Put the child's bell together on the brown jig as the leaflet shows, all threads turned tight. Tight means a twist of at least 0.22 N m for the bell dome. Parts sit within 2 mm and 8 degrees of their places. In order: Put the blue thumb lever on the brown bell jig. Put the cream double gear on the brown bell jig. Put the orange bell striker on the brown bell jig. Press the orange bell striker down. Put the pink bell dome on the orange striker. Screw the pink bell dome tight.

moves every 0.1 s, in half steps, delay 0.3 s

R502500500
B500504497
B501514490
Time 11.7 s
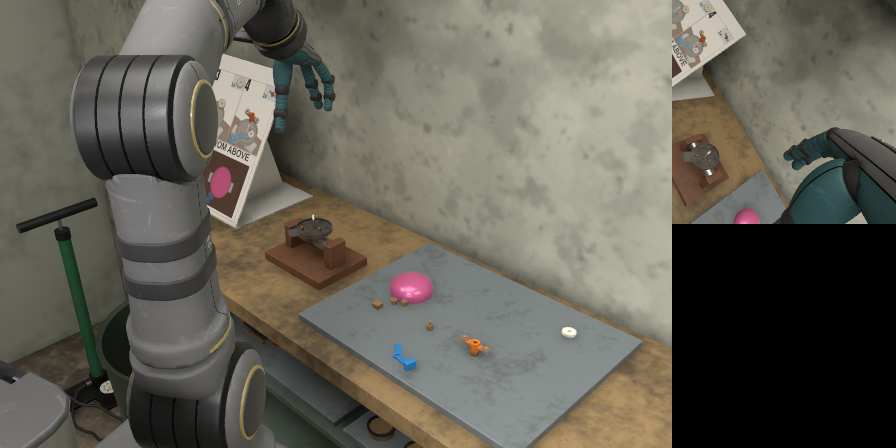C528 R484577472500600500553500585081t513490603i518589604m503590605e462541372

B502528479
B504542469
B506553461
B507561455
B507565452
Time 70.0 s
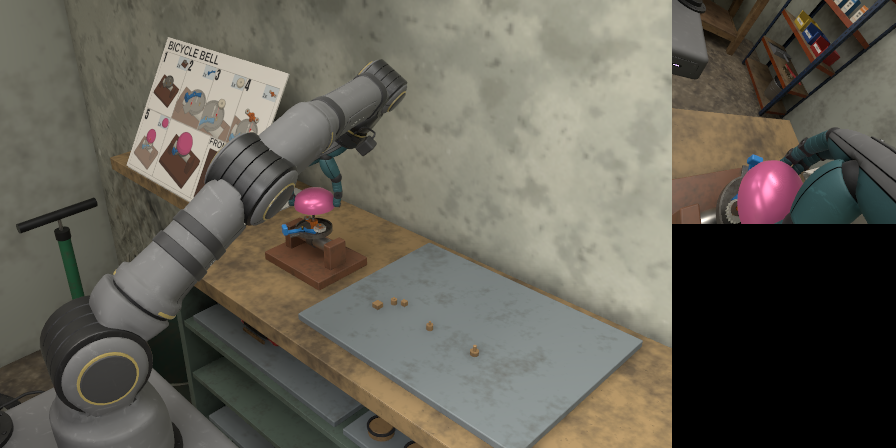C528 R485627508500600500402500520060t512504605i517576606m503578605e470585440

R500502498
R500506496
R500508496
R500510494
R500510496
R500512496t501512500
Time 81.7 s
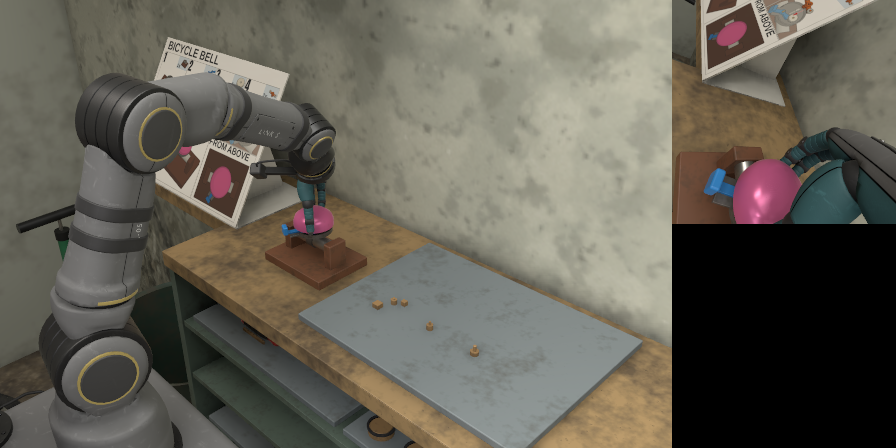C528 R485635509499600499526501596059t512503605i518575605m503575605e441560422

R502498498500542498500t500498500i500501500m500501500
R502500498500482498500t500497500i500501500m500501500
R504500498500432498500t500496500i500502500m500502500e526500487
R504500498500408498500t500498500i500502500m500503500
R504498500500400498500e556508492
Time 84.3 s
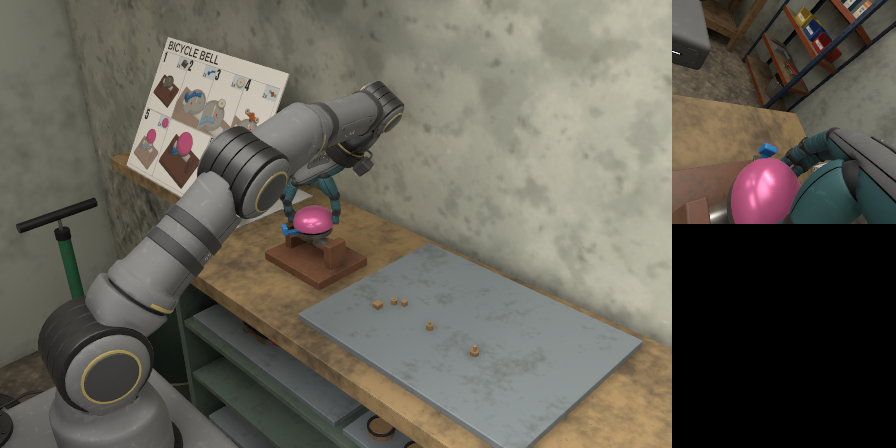C528 R485635509500600500404500527059t512502604i518575605m504574605e467582440

R502500498500632500500
R502500498500632500500t503522499
R502500498500632500500
R500500498500630500500
R500500496500624500500
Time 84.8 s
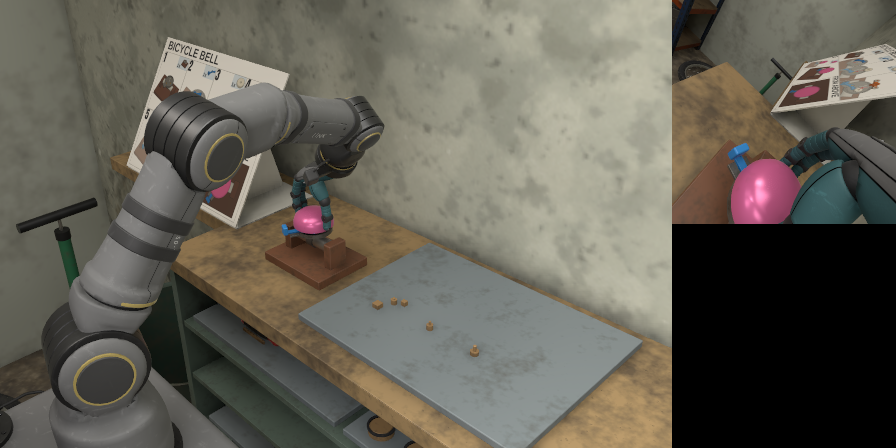C528 R485635509500600500458500591059t511502604i518574605m504574605e454565426

R500500496500614500500t504520500i499487500m500493500e424480492
R500500498500606500500t502509500i499494500m500497500
R498500498500600500500t499499500i500499500m500499500e446494514
R498500500502590498500t499498500i501500500m500500499
R500500500502538498500t499497500i501500500m500501500
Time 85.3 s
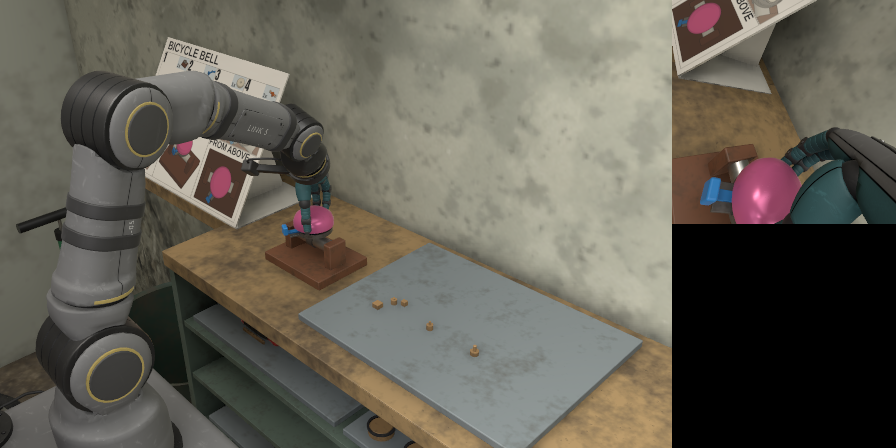C528 R485635508499600499541501591060t513504605i518576605m503576605e437559422

R502500500500478498500t500497500i500501500m500501500
R504500498498430500500t500496499i500503500m500502500e530502487
R502500498500406500500t501496500i499504500m500504500
R502498500502398500500i499504500
R502496502504388500500t501499500i499501500m500502500
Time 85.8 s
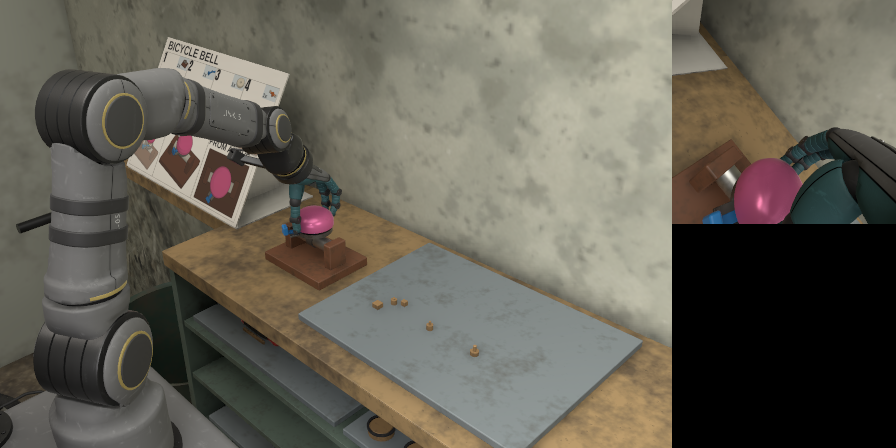C528 R484635508499600499557501582067t511500604i518579605m504578605e434559423

R502494504504378500500e579526516
R502496504504372502500
R502496502502368502500
R502498500502368502500
R502498498500368502500t500503500i500498500m500498500
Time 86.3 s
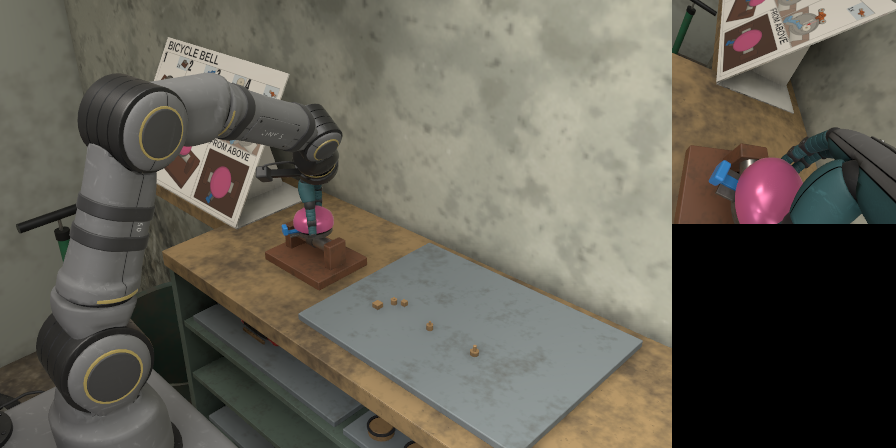C528 R484635508501600499482501598072t512497604i517582605m504582605e447562425

R502500498500368502500t500507500i500494500m500494500
R502502498500374500500
R502502498500436500500t500506500i500495500m500494500
R500502500498516500500t500502500i500499500m500498500
R500500498498586500500t500509501i500495501
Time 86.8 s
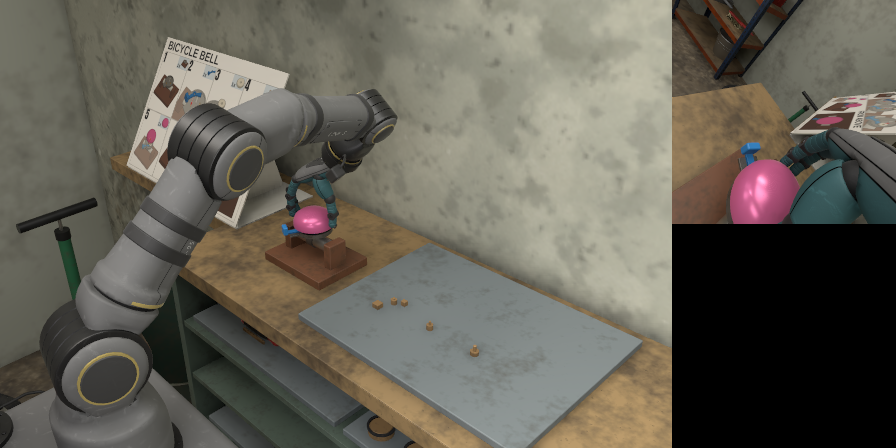C528 R485634509500600501407500537062t513502604i517577605m504576605e465577436

R500500498498620500500t501517500i500490500m500496500
R500500498500630500500t502524499i500486500m500494500
R500500498500632502500
R500500498500634500500t504524498i499486500m500494500
R500502498500632500500
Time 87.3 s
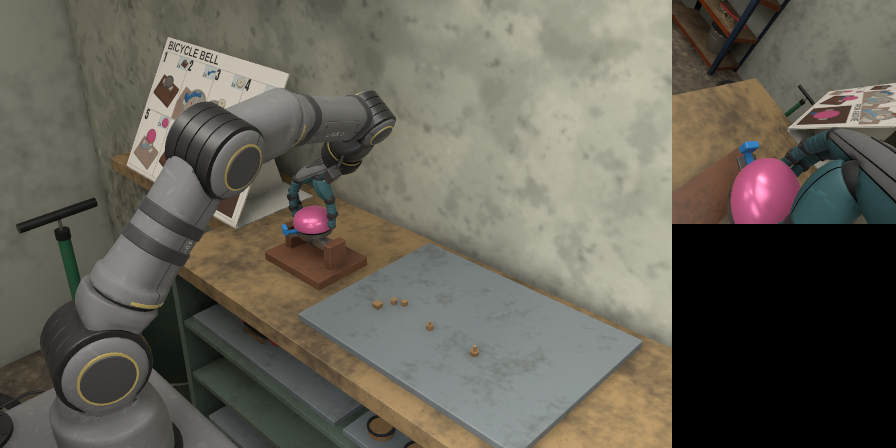C528 R485634509500600500436501577059t511503604i518575605m504575605e459569430

R500502498502626500500t505523498m500493499
R498502498502618500500i499485499
R498502500502610500500t503514500i500491500m500496500e434484498
R498502500502604500500t499502500i500498500m500499500
R498502502502600500500t499499500i500500501m500501500e451498520
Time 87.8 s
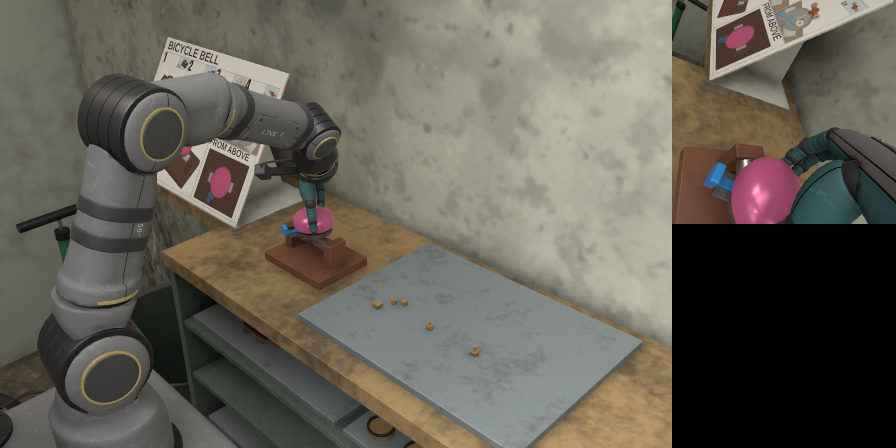C528 R485634508500600499521501598059t512504604i517576605m503575605e441560422

R500500502502560498500t499498500i500501500m500501500
R500500502500500498500t500498500i500501500m500501500
R502498500500446498500t501497500i500502500m500502500e522500487
R504500498500414500500t501495500i500504500m500505500
R504498500502402500500t502496500m501505500e554506488
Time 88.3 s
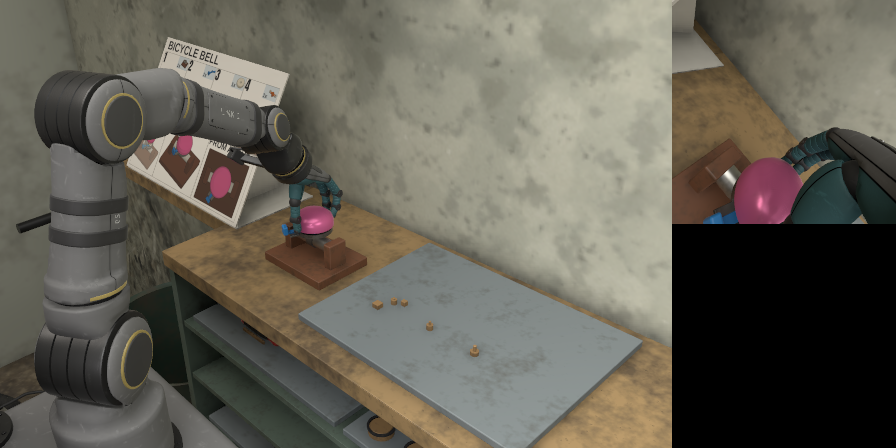C528 R484635508499600500568501574064t510501604i518578605m503577605e433559424

R502496502502392500500i500501500m501503500
R502494504504382500500m501500500
R500496502504374502500m500499500
R500496502504370502500
R502498500502368502500
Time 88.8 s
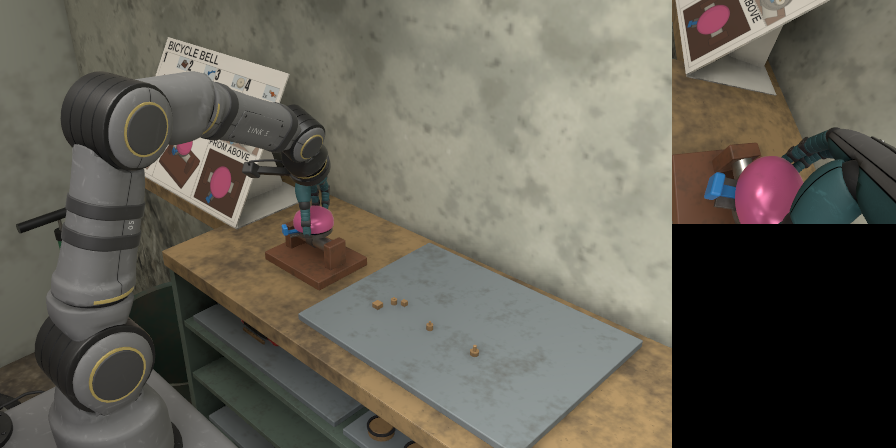C528 R485635508501600498507502600072t512497604i518582605m504582605e443560423

R502498500502368502500
R502500498500368502500t500506500i500495500m500495500
R502500498500368502500i500490500
R502502498498388500500t500506500i500496500m500495500
R502502498498428500500t500501500i500496500m500495500
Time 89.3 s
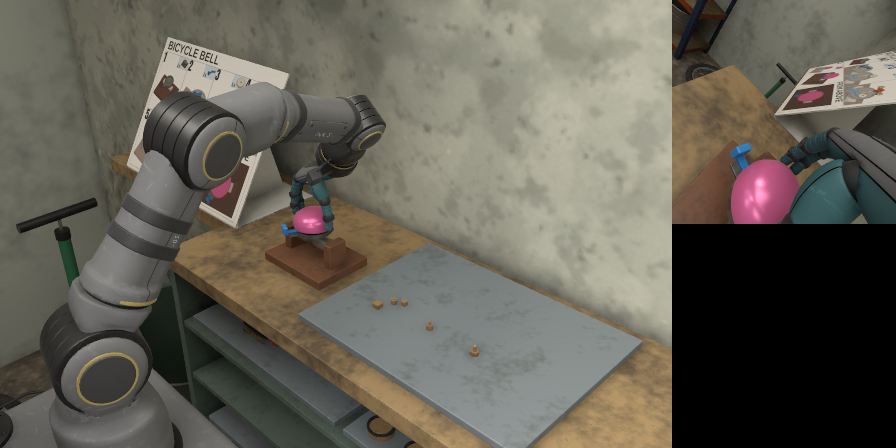C528 R484634509500600501424500565070t513498604i518581605m504581605e461572432

R502502498498466500500t500503500i500498500m500499500
R500502498t500511500i500492500m500497500
Rt500520500i500488500m500495500
Rt501523499i500485500m500493500
R500502500500504500500t501523498i500484499m500492499
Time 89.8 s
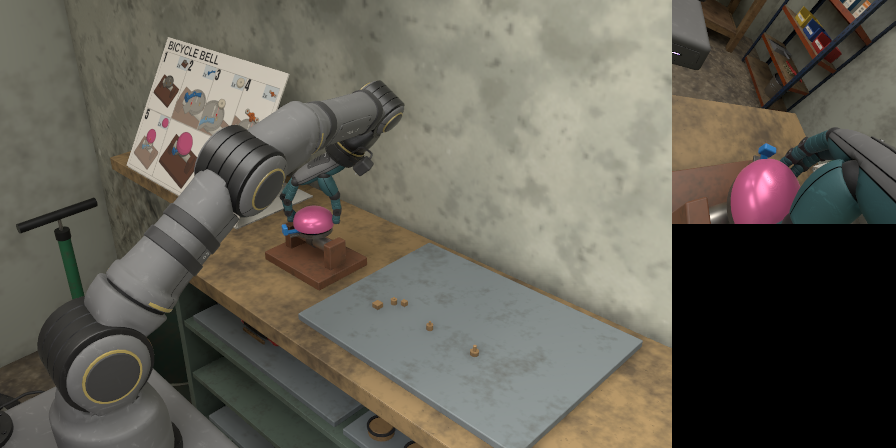C528 R485634509500600500402500520061t513503604i517576605m503576605e467584442

R500502500500536500500
R500502500500578500500
R500502500500612500500
R502502498500628500500
R502502498500632500500
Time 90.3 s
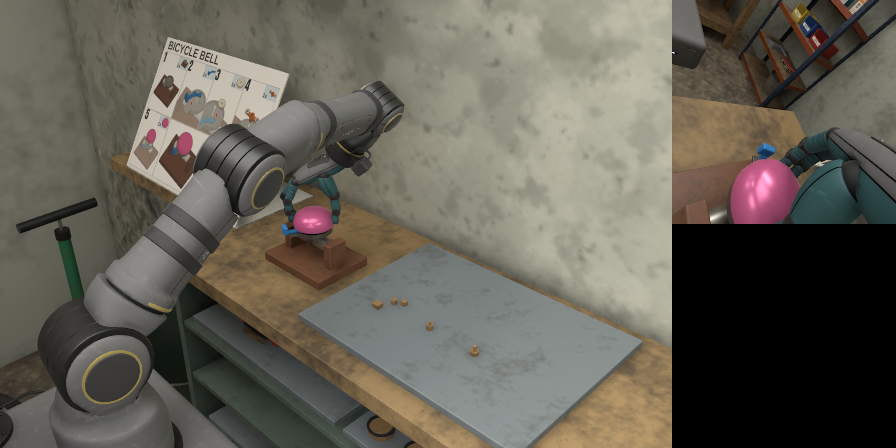C528 R485634509500600500406500535059t512503604i518575605m504575605e466580438

R502502498500632500500
R502502498500632500500
R502502498500630500500
R502502498500624500500t504523498i499486500
R502504498500616500500
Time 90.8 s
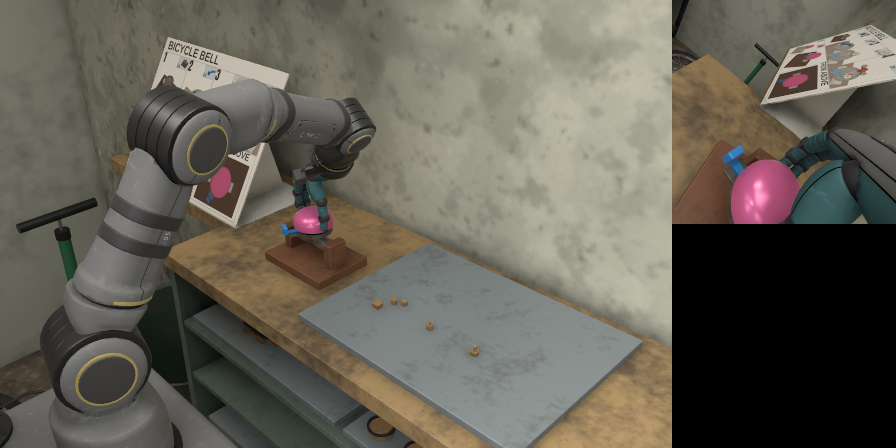C528 R485634509500600499480501598059t511503604i518575605m504575605e450564425

R500502498502608500500t502513500i500491500m500496500e438486500
R500502500502602500500t499501500i500498500m500499500
R498502500502596500500t498498500i500499500m500501500e453498520
R500502500500554498500t499498500i500501500
R500500500500494498500t500497500i500501500m500501500
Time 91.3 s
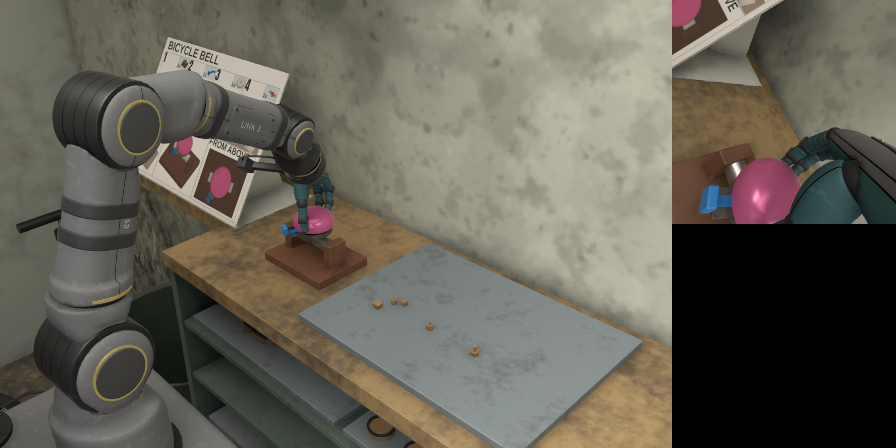C528 R485634508499600499550501586060t512504604i518577605m504577605e436559423

R502500498498440498500t500497500i500502500m500501500e524500489
R504500498500412498500t501495500i500505500m500505500
R504498500502400498500m500505500e556506490
R502496502502392500500t501498500i500502500m500503500
R502494504502380502500t501500500i500499500m500499500
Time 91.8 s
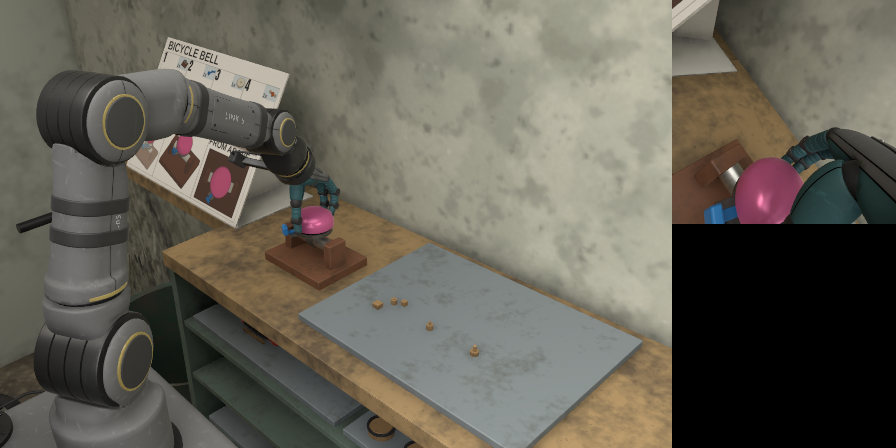C528 R484635508500600499543501590070t511498604i518581605m504581605e435559423

R502496504502372502500
R502496502504368502500
R502498500504368502500
R502498498502368502500
R502500498500368502500t500506500i500493500m500494500
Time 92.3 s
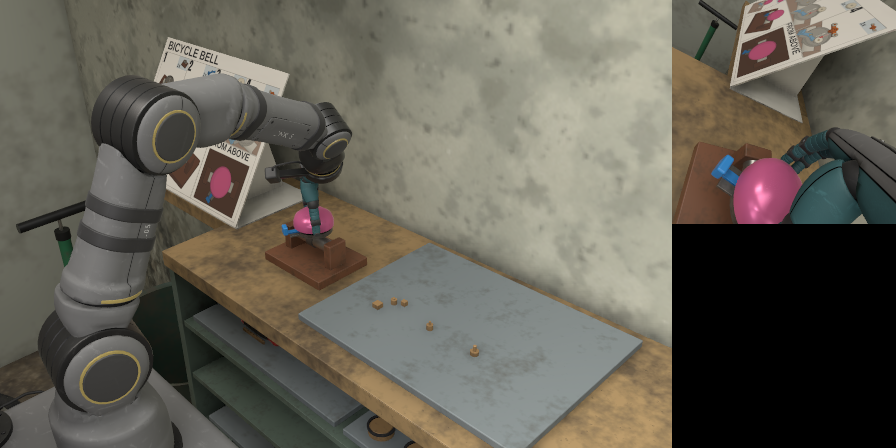C528 R485635509501600500461501592071t512497604i518581605m504581605e450564426

R502500500498368502500
R502502498498412500500t500506500i500493500
R500502498498492500500t500501500i500499500m500495500
R500502498498568500500t500509501i500494501m500498501
R500500498500614500500t501517500i499488500m500496500
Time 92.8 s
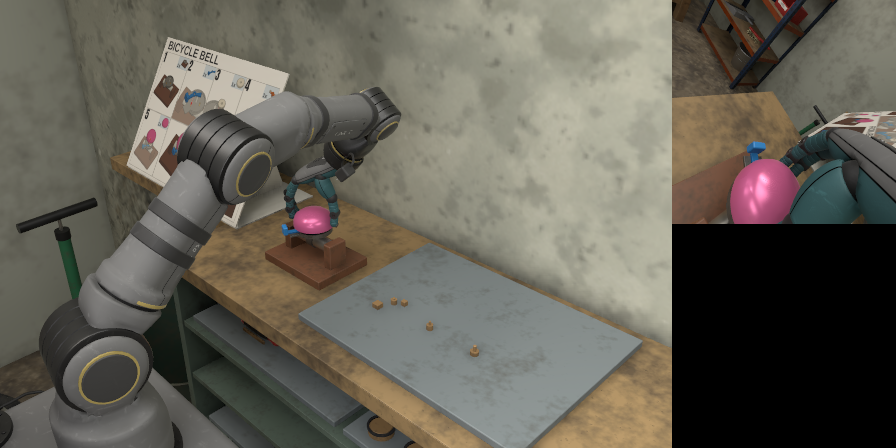C528 R485634509500600501406500535062t513501604i518576605m504576605e466580439

R500500498500628500500t502524499i499484500m500494500
R500500498500632500500
R500500498500634500500t503524498m500494499
R500500498500634500500t504524498
R500502498500630500500t505524498i499485499
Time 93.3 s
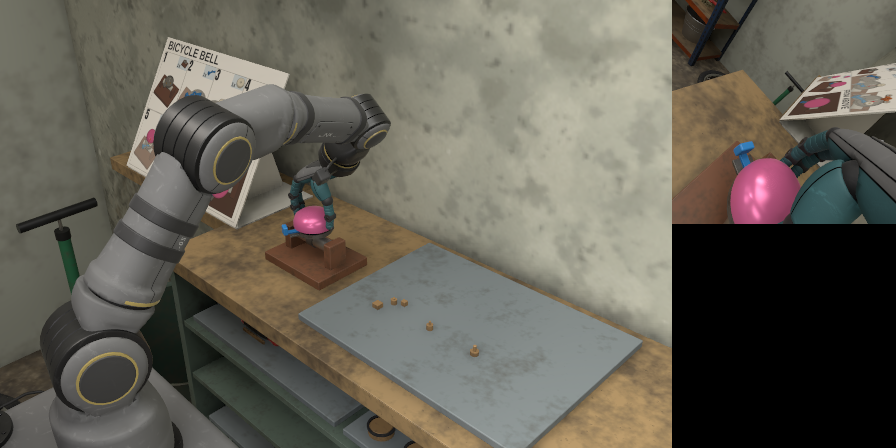C528 R485635509500600500446500584059t511503604i518574605m503574605e456567428

R500502498500620500500t505523498
R500502498502612500500t504517500i499488500m500495500e432484494
R498502500502604500500t500505500i500495500m500498500
R498502500502600500500t498499500i500499500m500500501e448498516
R500500500502576500500t499498500i500501500m500501500
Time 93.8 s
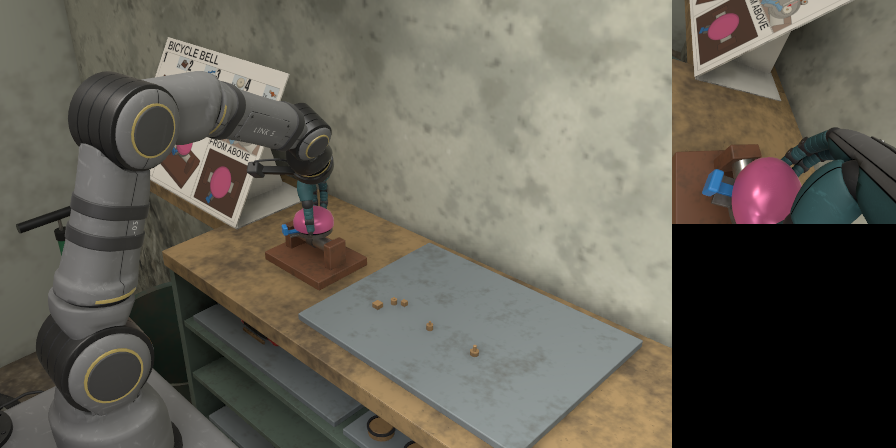C528 R485635508500600498531502595059t512504604i518576605m503575605e439559422

R500500500502520498500t500498500m500501500
R502500500502464498500t501497500i500501501m500502500
R502500498500422498500t501495500i500504500m500505500e534500485
R504498500500404500500t501496500i500504500
R504496500502394500500t502498500m501503500e562510494
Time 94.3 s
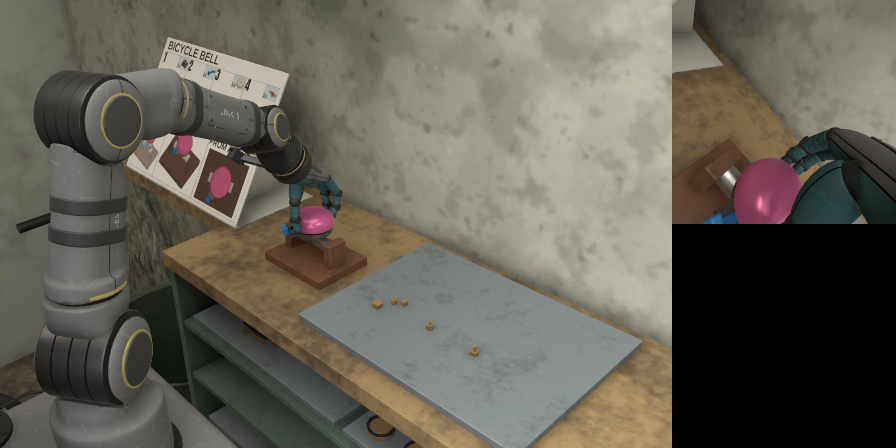C528 R484635508499600499559501581065t510500604i518579605m503578605e433559424

R502494502504384502500i500501500
R500496504504376502500
R500496504504370502500i500499500m500499500
R502498502502368502500
R502498500502368502500
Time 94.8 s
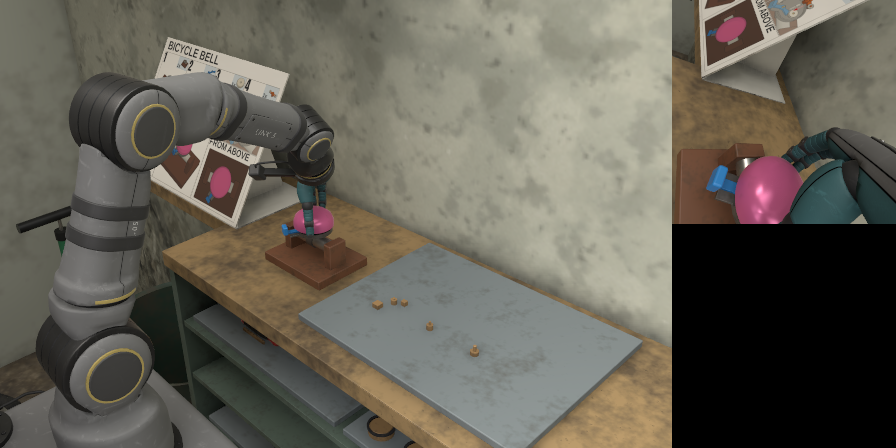C528 R484635508500600499486501599072t512497604i518582605m504582605e445561424

R502500498500368500500t500504500i500497500m500497500
R502500498500368500500t500506500i500495500m500495500
R502502498500378500500i500495500
R502502498500414502500t500501500i500495500m500495500
Ri500499500m500495500
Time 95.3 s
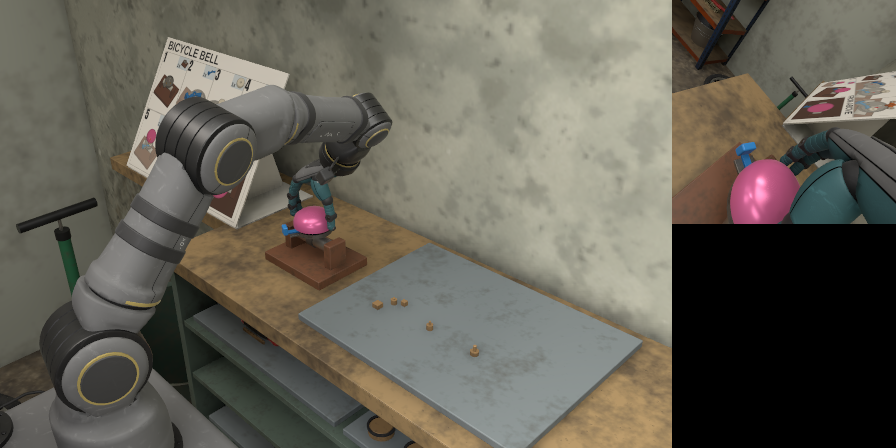C528 R485634509501600501412500547064t513501604i518578605m504578605e463574434

R500500498498484500500t500507501i500496501m500499500
Rt500516500i500491500m500498499
Rt501524499i499486500m500495499
Ri499485499m500493499
R500500500500526500500t500523498i499485500
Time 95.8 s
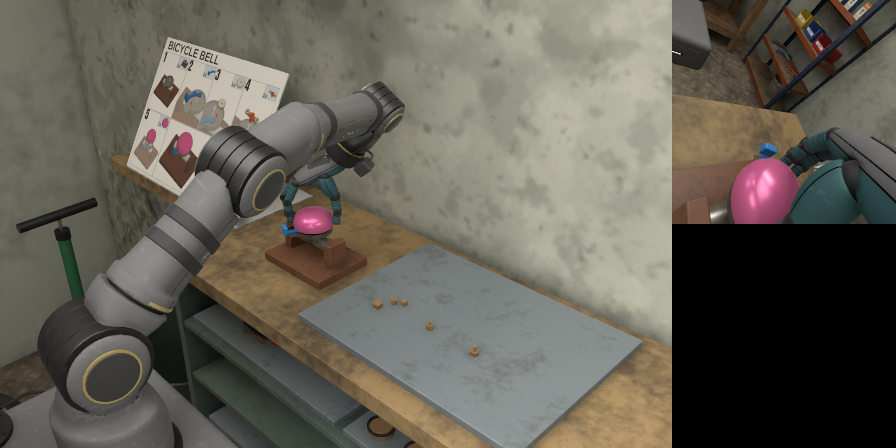C528 R485635509500600500402500520060t513503605i518576605m503575605e467584442

R500500500500566500500
R500500500500604500500
R500500500500624500500
R500500500500630500500
R500500500500630500500
R502500500500630500500
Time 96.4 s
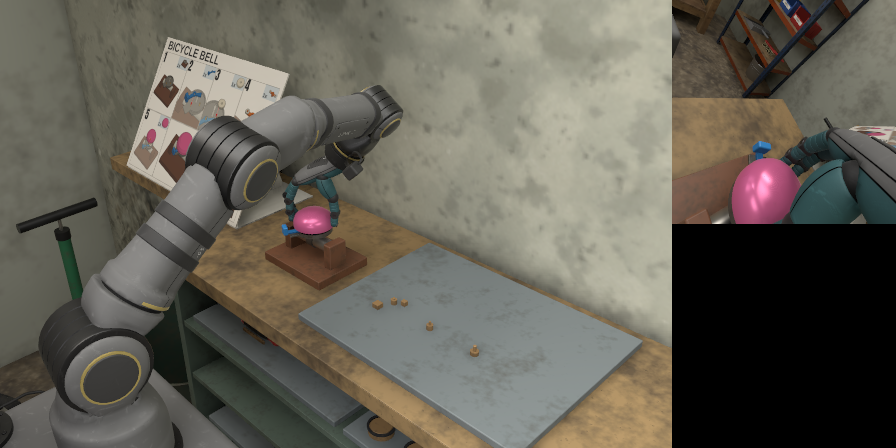C528 R485635509500600500421500561060t512503605i518575605m503575605e462573433

R502500498500632500500
R502500498502626500500
R502502498500618498500
R502502498500610498500t502516500i499490500m501495500e434484496
R502502500500602500500t501504500i500496500m500498500
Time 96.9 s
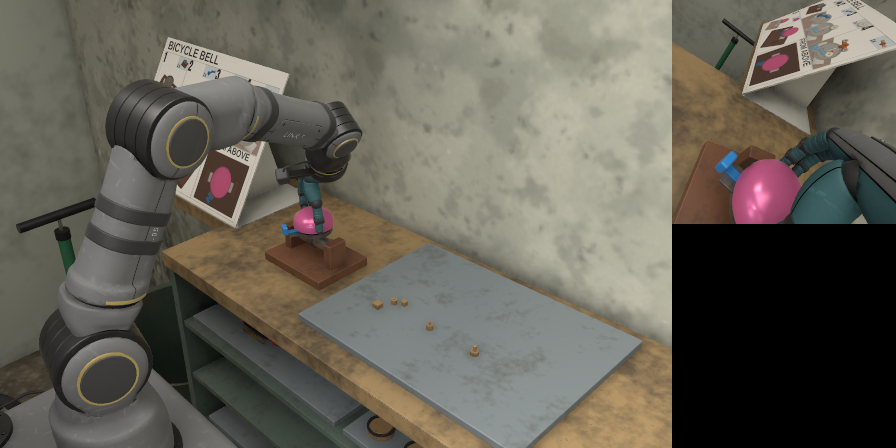C528 R484635508499600499502501600059t511504604i518576606m503575605e444561423

R500500500500598500500t500499500i500499500m500499500e451498518
R502500500500570498500t500498500i500500501m500501500
R502500500500512498500t500497500i499501500m500501500
R504500498500456498500t500497500i499501500m500502500e518500491
R504500498498418498500t500496500i500503500m500503500
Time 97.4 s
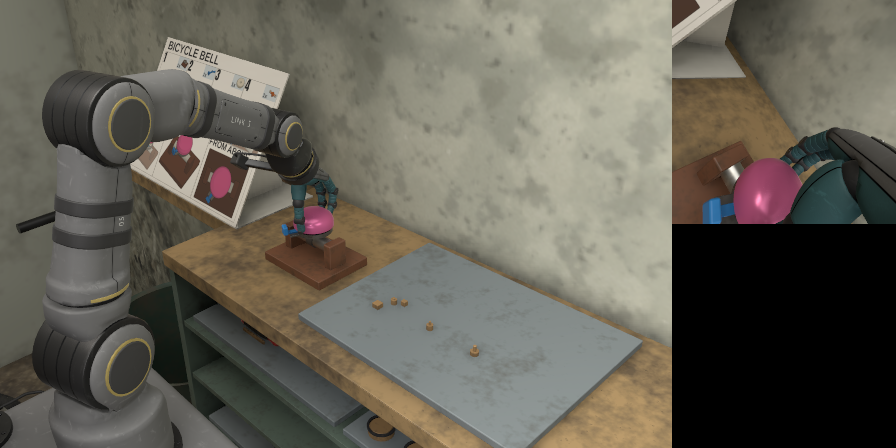C528 R484635509498600500567501574063t511502604i519578605m503577605e433559424

R504498500500402498500i500503500m500503500e552504490
R502498502502394498500t500498500
R502496502502384500500t501499500i500499500
R502496504504374502500i500499500
R500496504502368502500
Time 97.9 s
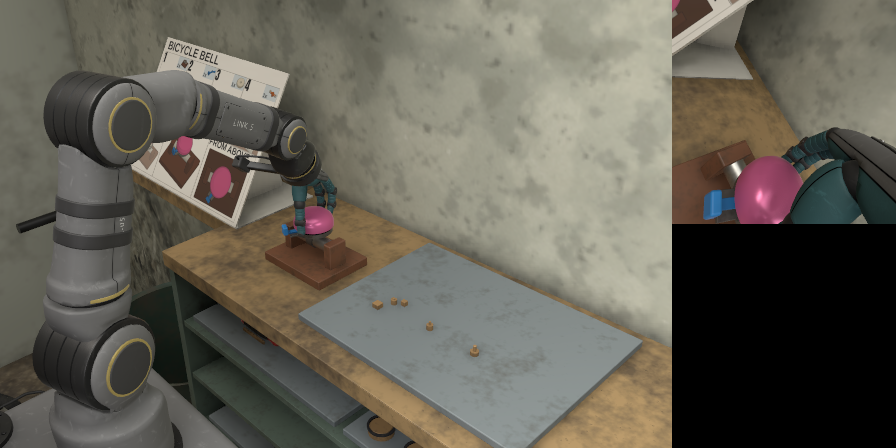C528 R485635508500600498527501596071t511498604i518582605m503581605e439559423

R502498502502366502500
R502498500502366502500
R502500498502368502500t501504500i500497500m500495500
R502500498500368502500t501505500i500496500m500494500
R502500498500394502500i500496500
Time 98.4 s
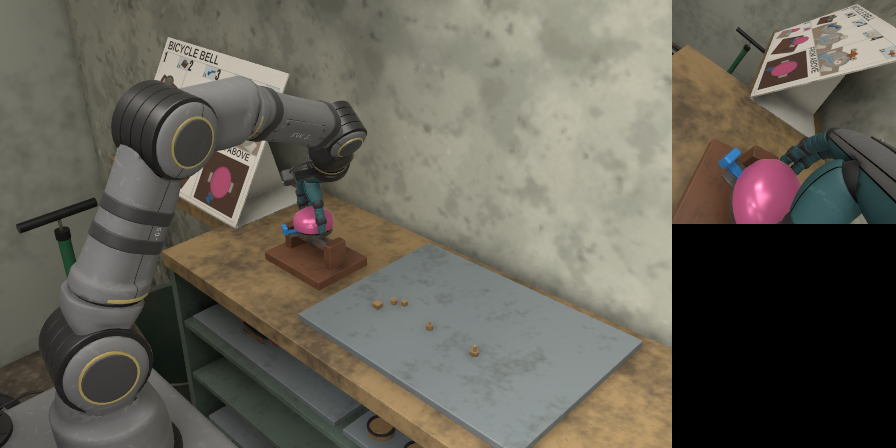C528 R484635509501600500441501581071t512498604i518581605m503581605e456568429

R502500498498468500500t499500500i500496500m500495500
R500502500498546500500t499499500i500496500
R500500498498602500500t499502500i499500500m501500500
R502500496500624500500t501511500i499496500m500498500
R502498498500632500500t502520500i499491500m500496500
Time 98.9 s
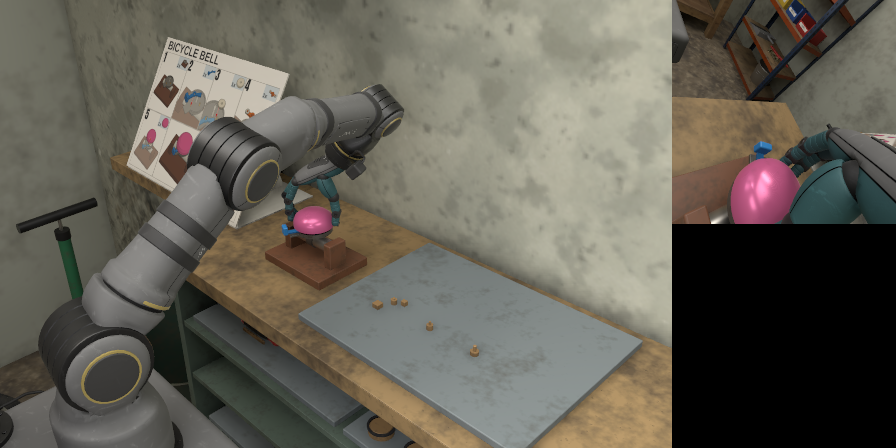C528 R485635509500600500407500536063t513500604i518576605m503575605e465578437

R502498498500634500500t503524499i500486500m500493500
R500498498500634500500
R500500498502630500500t503523498i500486499m500492499
R500500498500622500500
R500500498500612500500t503521499
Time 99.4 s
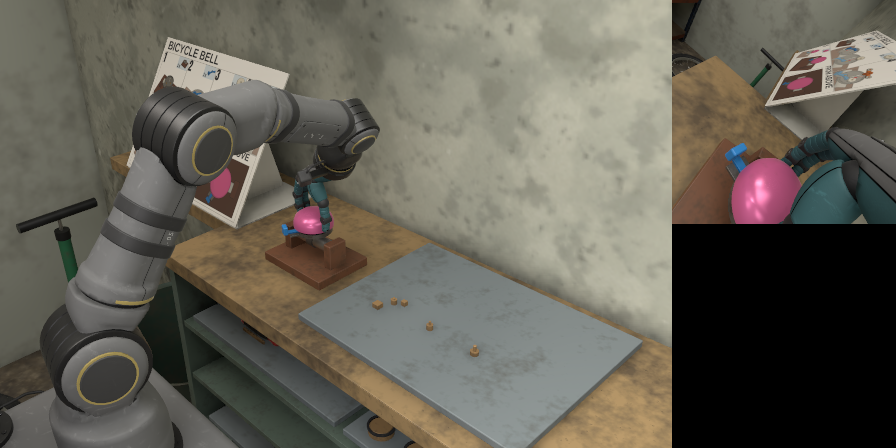C528 R485635509500600499467501594060t511502604i518575605m503574605e449563425

R498500500500604500500t501510500i499493500m500496500e440488500
R498498500502600498500t500499500i500499500m500499500
R498498500502592498500t499498500i500500501m500501500e453500520
R500498500502544498500t500498500i500501501m500501500
R500498500502484498500t501498500i500501500m500502500
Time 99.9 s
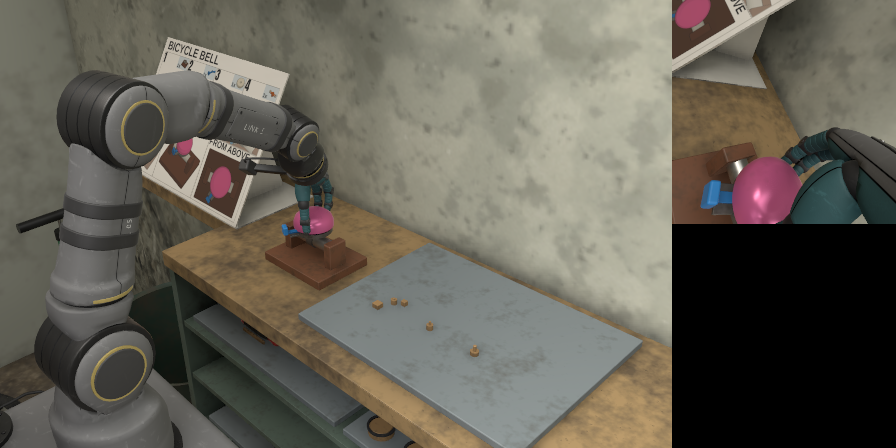C528 R485635508499600499552501585061t511503604i518577605m503576605e436559423

R502500498500434500500t501497500i500502500m500503500e528500487
R504500500500410500500t501496500i500504500m501505500
R504498500502402500500t501497500e558508490
R502496502502392500500i499501500m500502500
R502494502504382500500
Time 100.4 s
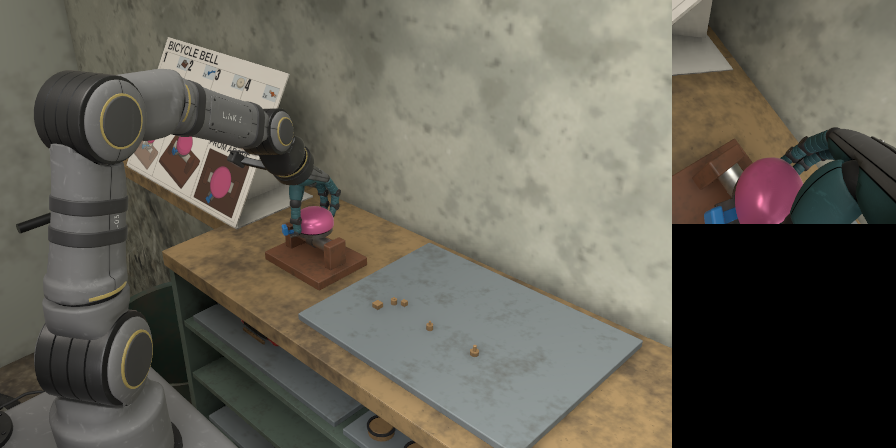C528 R484635508499600499553501585067t511499604i518579605m503579605e436559423

R502494502504372502500m500499500
R502496502504368502500
R502498502502368502500
R502500500500368502500t501502500m500499500
R502502498500368500500t501506500i500496500m500495500
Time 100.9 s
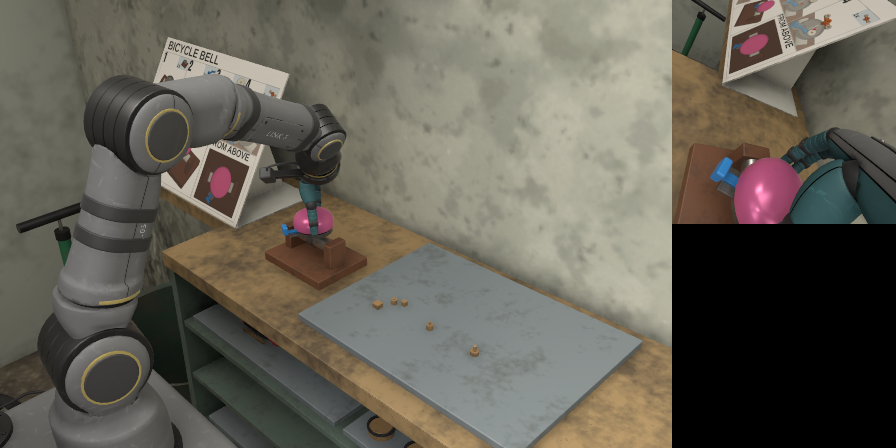C528 R485635508501600500467500594072t512497604i518581605m503581605e451564426

R502502498500370500500
R502502498500396500500t500506500i500496500m500495500
R502502498498436500500t500501500i500496500m500495500
Rt499502500i501500500m500499500
R500500498498492500500t500510500i500494500m500498500
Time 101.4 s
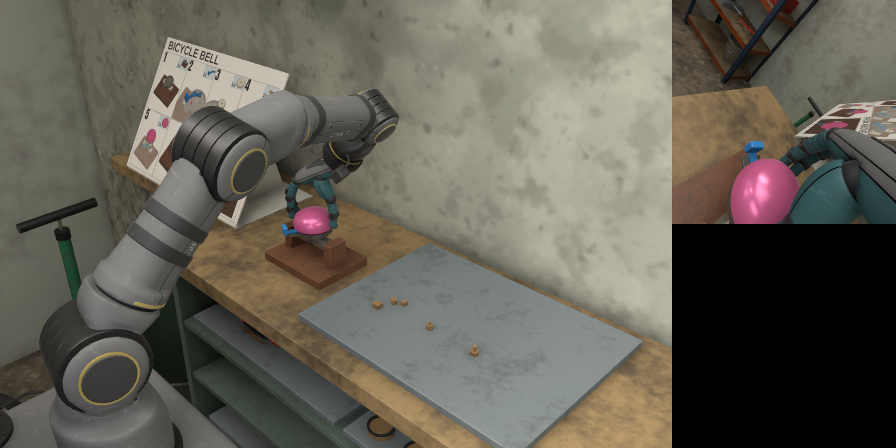C528 R485635509500600501408500539063t513501604i517578605m504577605e466580439

Rt500519500i500490501m500496500
Rt501524498i500486500m500493499
R500500500500510500500
R498500500500544500500i499485500m500492499
R498500500500584500500i499485500
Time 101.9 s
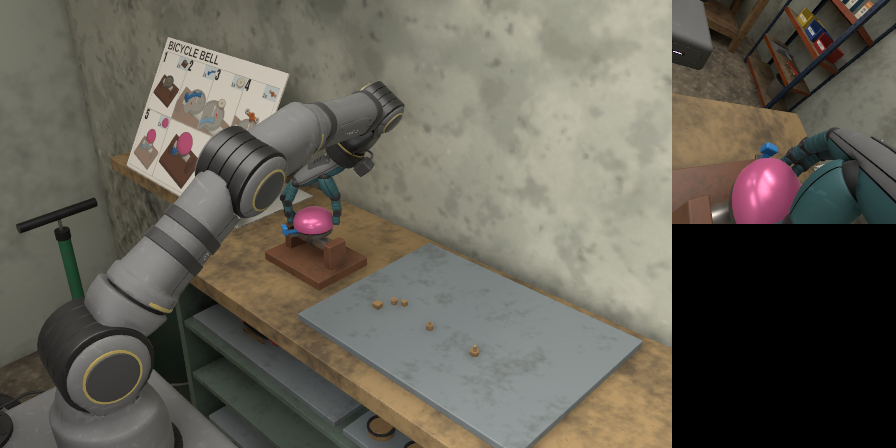C528 R485635508500600500402500520060t513504604i518577605m503576605e467584442

R500500500500616500500t501523498
R500500500500628502500
R500500498502632502500
R500500498502632500500
R502502498500632500500
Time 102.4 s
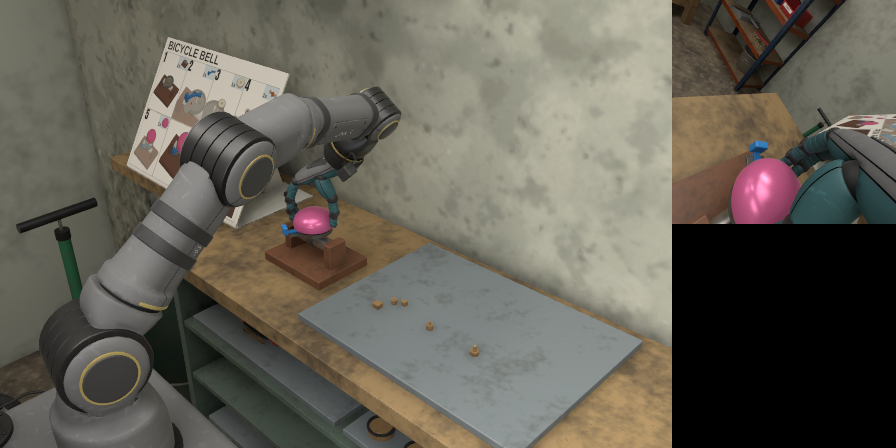C528 R485635509500600499427501568059t513503604i518576606m503575605e461572432

R502502498500628500500
R502502498500620500500
R502502498500610500500
R500502500500602500500t502512500i500493500m500496500e440488502
R500502500500598498500t500499500i500499500m500499500
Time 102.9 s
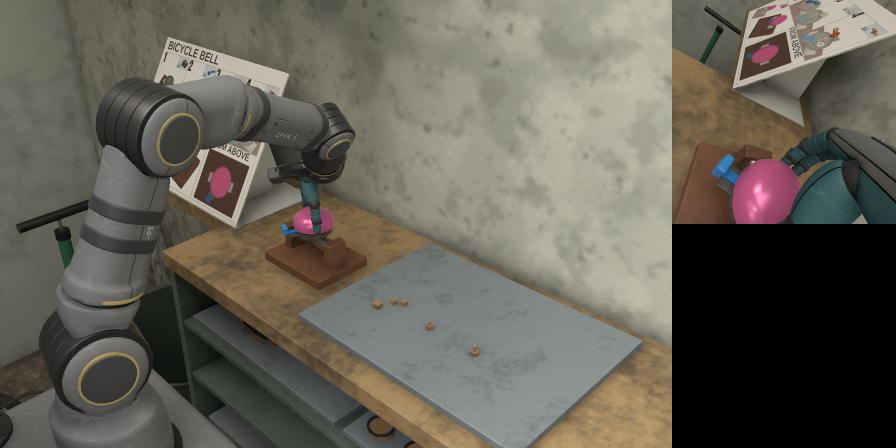C528 R485635508500600499502501600059t512504604i518576606m503575605e443560423

R500500500500594498500t499498500i500500501m500501500e453498522
R502500500502548498500t500497500i500500501
R502500500500488498500t500497500i500501500m500501500
R504498498500436498500t500497500i500502500m500501500e526500487
R504498498500412498500t500495500i500505499m500504500
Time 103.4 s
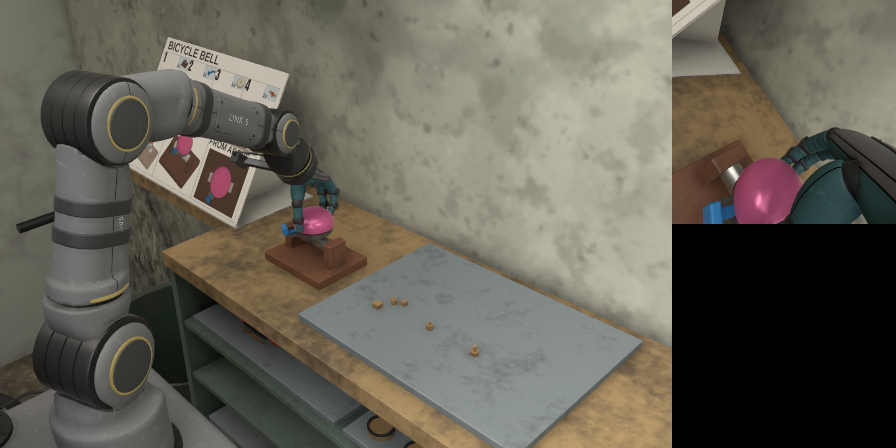C528 R484635509499600500569501572064t511502604i518578606m504578605e433559424

R504496500502402498500t501497500i500505499e554508490
R502496502502394500500i500502500m500502501
R502496504502382500500i500499500
R500496504502374502500
R500498504502368502500i500498500
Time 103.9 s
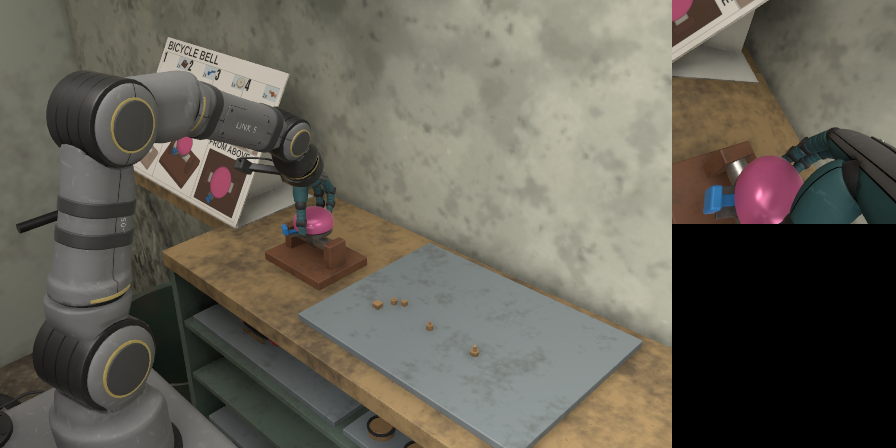C528 R485635508500600499529501596073t512497604i518583605m503582605e440560423

R500498502502368502500
R502500500502366502500
R502500498500368502500t500506500i500495500m500495500
R502500498500368502500m500490500
R502500498i500495500m500496500
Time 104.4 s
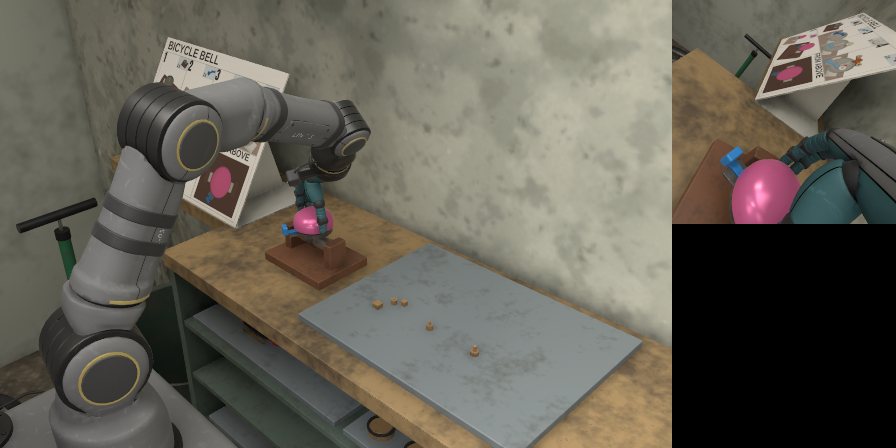C528 R484635509501600500444501583072t512497604i518581605m503582606e457569430

R502502498500492500500t500499500i500495500m500496500
R500502498498568500500t500505500i500497500m500499499
R500500496498614500500t500513500i500493500m500496499
R500498496500628500500t502523499i499489500m500494499
R500498498500632500500t503524499i499487500m500493499
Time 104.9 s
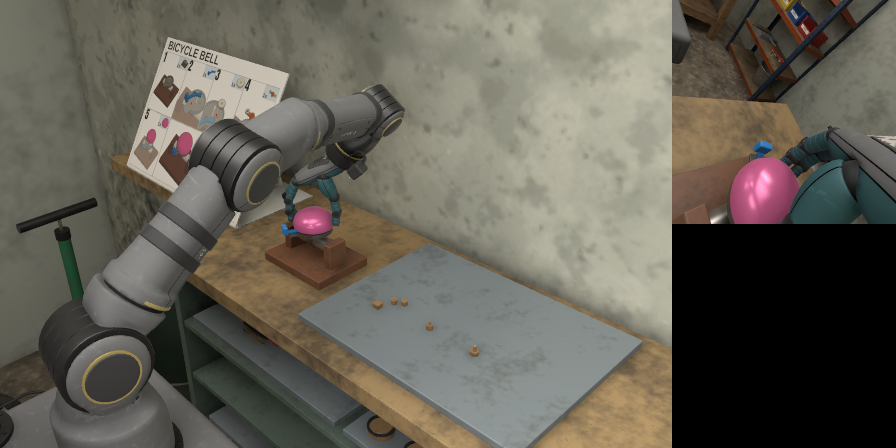C528 R485635509500600501408500539063t513500604i518576605m503575606e464577437

R500498498500634500500t504524498i499486499m500492499
R500498498500634500500
R500498498500628500500
R500500498500618500500i499485500
R498500498502608500500t503518499i499488500m501493500
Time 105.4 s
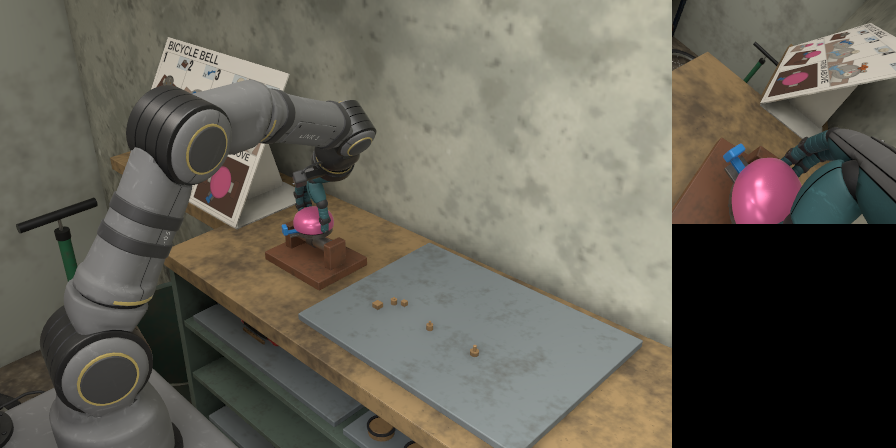C528 R485635509500600499481501598059t511503604i518575605m503574605e448563425

R498498500502602500500t501506500i500495500m500497500e442490504
R498498500502600500500t499499500i500499500m500499500
R498498502502582500500t499498500i500501500m500501500e459498521
R500498502500528498500t500498500i500501500m500501500
R500500500500468498500t501498500i500501500m500502500e510500496
